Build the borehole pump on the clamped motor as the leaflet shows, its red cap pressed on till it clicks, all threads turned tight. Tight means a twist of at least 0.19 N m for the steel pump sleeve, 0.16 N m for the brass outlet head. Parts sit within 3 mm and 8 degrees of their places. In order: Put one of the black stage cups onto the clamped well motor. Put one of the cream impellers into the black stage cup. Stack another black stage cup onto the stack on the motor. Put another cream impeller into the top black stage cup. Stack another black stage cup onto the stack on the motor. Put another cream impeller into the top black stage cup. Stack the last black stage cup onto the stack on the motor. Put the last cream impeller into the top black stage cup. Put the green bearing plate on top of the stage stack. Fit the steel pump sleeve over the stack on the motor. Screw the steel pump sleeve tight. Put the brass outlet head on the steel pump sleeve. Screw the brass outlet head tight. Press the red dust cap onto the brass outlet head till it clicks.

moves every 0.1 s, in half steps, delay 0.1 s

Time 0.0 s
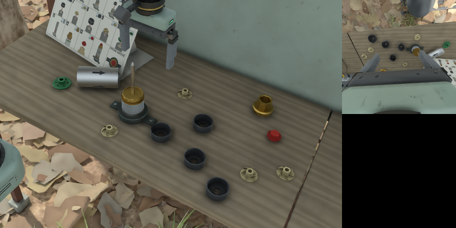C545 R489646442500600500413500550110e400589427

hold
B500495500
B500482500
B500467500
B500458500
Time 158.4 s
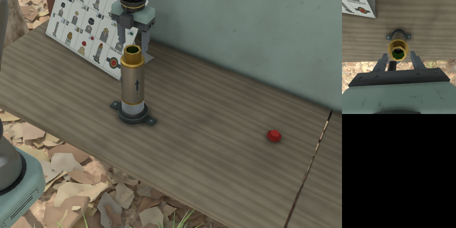C545 R478673492500600501590500456062e416590430

R556496488510504496500
R569518485512504495490
R583536480512506493500e542514496
R589548480514508491500
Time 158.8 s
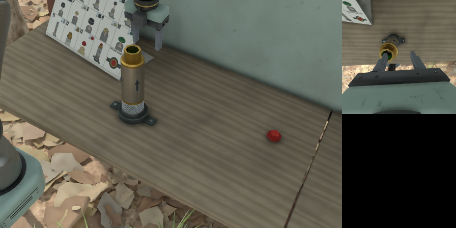C545 R490671489503600507588500453062e420591429

R593554478514508491500
R593554478514508491500
R593554478516508491500
R593554478516506491500
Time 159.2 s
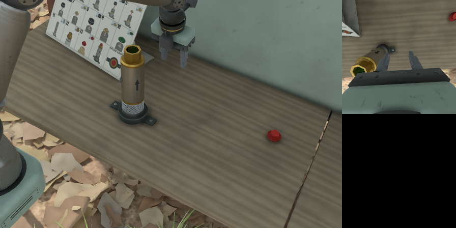C545 R510682484510598517585500448052e431596429

R595554478514506489500
R595556478514508489500e565538487
R593554478514508489500e567542483
R593554478514508489500e565548483
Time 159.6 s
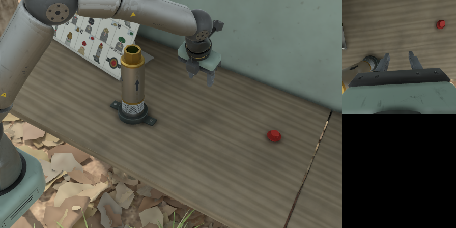C545 R533696479519594527582500443052e449606426

R593552480514508489500e563552481
R595552478514508489500
R595552478514508489500
R593554480514508489500
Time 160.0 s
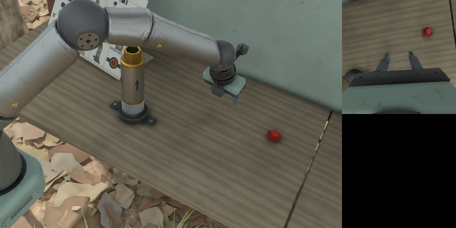C545 R551706474526590534579500438052e460615423

R593554480513506487500
R593552478513506487500
R591550478514508489500
R583546480512508489500
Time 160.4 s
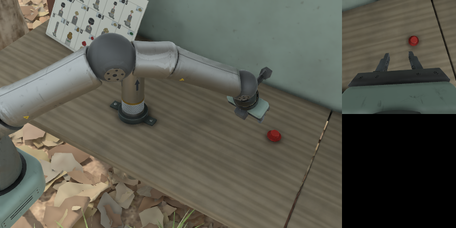C545 R575719468536583542575500434052e476636418

R561534487508504492500
R538520494506502494500
R518508497
hold
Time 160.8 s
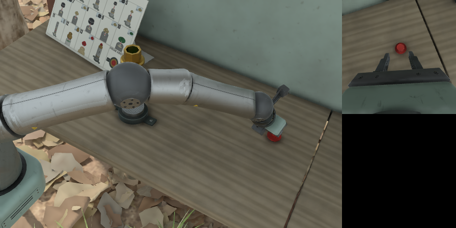C545 R586726465542579545573500432052e481647416

R500500502
R500500502
R502502502
R506510506
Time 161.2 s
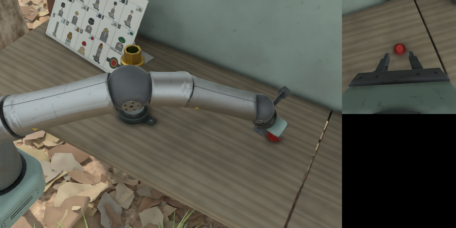C545 R587726465542579545573500432052e481647417

R513524513
R521542525
R527554533
R525548529
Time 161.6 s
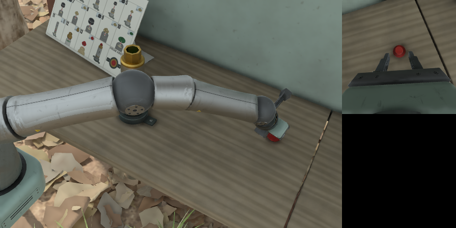C545 R590731468542579545573500432052e483654420

R517532519
R508514508
R502504504
hold
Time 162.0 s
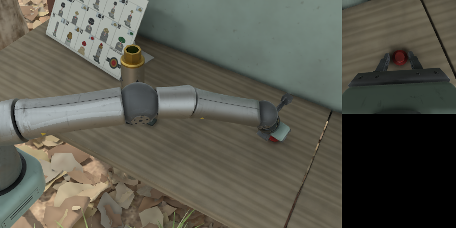C545 R593739473542579545573500432052e485666425

hold
R500500500500502500460
R500500500500502500460
R500500500500500500460
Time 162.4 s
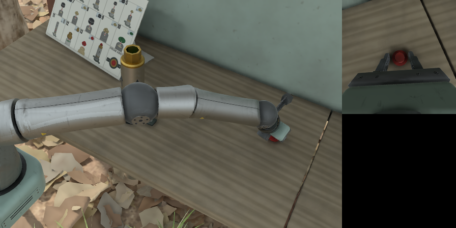C545 R594739473542579545572500431051e485666425

R500500500500500500473
hold
hold
R500490500
R498478500
